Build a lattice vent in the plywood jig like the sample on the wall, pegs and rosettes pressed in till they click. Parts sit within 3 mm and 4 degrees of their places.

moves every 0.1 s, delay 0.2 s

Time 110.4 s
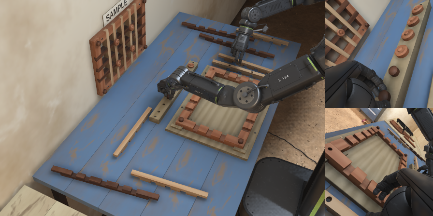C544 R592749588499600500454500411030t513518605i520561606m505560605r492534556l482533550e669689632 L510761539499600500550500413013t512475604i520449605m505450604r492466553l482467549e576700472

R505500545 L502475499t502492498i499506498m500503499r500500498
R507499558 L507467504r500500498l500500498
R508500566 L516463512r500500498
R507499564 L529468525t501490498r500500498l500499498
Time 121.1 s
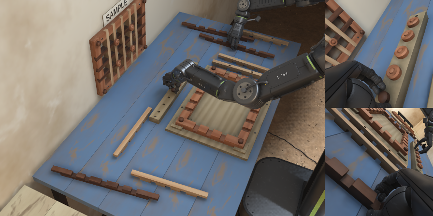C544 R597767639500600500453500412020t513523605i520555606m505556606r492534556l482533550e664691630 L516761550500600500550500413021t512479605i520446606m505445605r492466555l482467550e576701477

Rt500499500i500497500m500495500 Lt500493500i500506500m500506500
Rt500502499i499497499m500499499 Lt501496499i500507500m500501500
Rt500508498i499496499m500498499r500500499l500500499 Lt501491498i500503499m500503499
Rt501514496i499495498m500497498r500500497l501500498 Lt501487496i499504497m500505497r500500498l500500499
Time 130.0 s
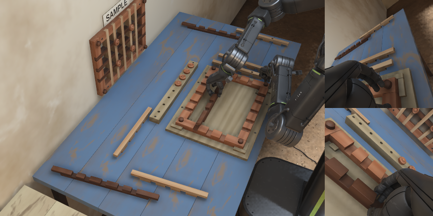C544 R559755535519597487412523542013t513525604i521551605m505552605r491536547l482535543e615683589 L616749546500600500504500400029t512481604i520440605m506440605r492466555l482467550e603717452

L477499444500517500500
L479499449499515500500
L482499456499513500500
L486500466499511499500
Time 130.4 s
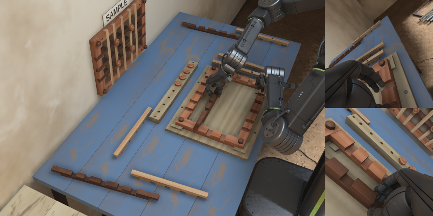C544 R559755535519597487412523542013t513525604i521551605m505552605r491536547l482535543e615683589 L608749528499600501483501401028t512481604i520440605m505440605r492466555l482467550e593703434

L490500476500508499500
L494500487
L498500494
hold
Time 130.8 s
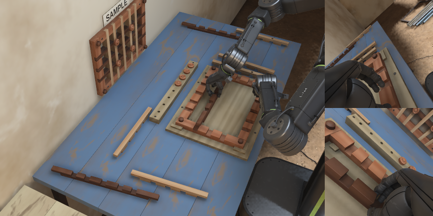C544 R559755535519597487412523542013t513525604i521551605m505552605r491536547l482535543e615683589 L602749516500600500471500404028t512481604i520440605m505440605r492466555l482467550e590688422

hold
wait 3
L502500502
hold
hold
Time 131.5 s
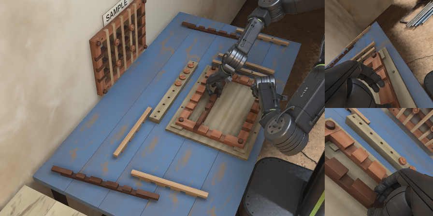C544 R559755535519597487412523542013t513525604i521551605m505552605r491536547l482535543e615683589 L602749515500600500471500404028t512481604i520440605m505440605r492466555l482467550e590688422

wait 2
R502500500
R502502501499501500500
R502505501499501501500
R502506501499501501500
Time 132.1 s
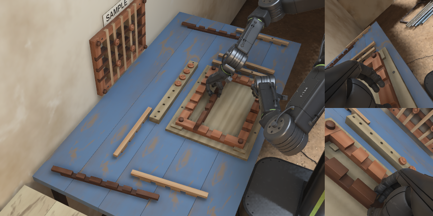C544 R559755535519597487412523542013t513525604i521551605m505552605r491536547l482535543e615683589 L602749516500600500471500404028t512481604i520440605m505440605r492466555l482467550e590688422

R502506502499501501500
R503504503
R503504504
R503504503
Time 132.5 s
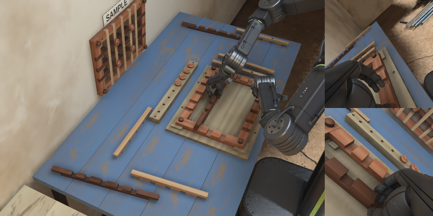C544 R559757535519597486413523543013t513525604i521551605m505552605r491536547l482535543e615684589 L602749516500600500471500404028t512481604i520440605m505440605r492466555l482467550e590688422

R502505502501500500500
R501506501
R501505501t500513496i498492497
R499504502501500499500
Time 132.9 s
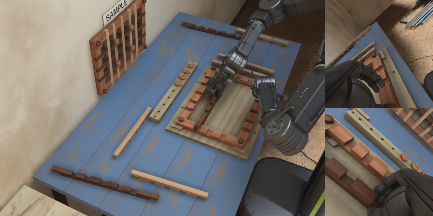C544 R559759536519597486413523543013t514525604i521551605m505552605r491536547l482535543e616686589 L602749516500600500471500404028t512481604i520440605m505440605r492466555l482467550e590688422

R497502502
R495501503
R495501503501500501500
R497502502503500505500e504509496
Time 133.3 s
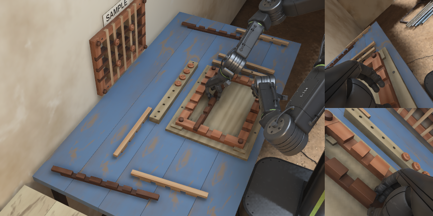C544 R559760536520597487413523544013t513525604i520551605m505551605r491536547l482535543e616686588 L602749516500600500471500404028t512481604i520440605m505440605r492466555l482467550e590688422

R500503500506500511500e507515496
R503504499508500514500e511520496
R503505499508500514500e511520495
R503505498507500512500e510517494
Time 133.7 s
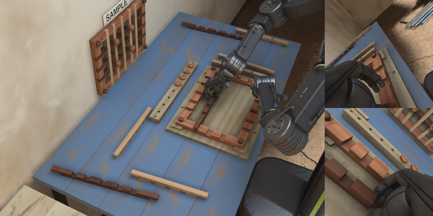C544 R557762536511599493411513545013t513525604i520551605m505551605r491536547l482535543e618690586 L602749516500600500471500404028t512481604i520440605m505440605r492466555l482467550e590688422

hold
hold
hold
R502499500
